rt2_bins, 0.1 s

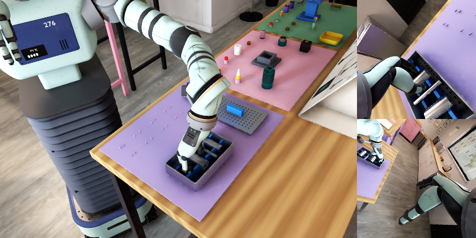R 403 -38 321, 0 0 -100, 100 0 0, 81, tips 13 -10 103, 18 89 104, 3 89 105. L 615 248 27, -12 28 -95, -38 87 30, 27, tips 13 -19 104, 17 -58 106, 3 -59 105. Base. Camera 1023 58 571, -69 27 -67, 43 90 -8

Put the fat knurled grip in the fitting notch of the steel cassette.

0 128 128 128 128 128 128 0 128 128 128 128 128 128 128 128 128 127 128 138 128 128 128 166 128 128 128 128 128 128 128 128 128 128 128 128
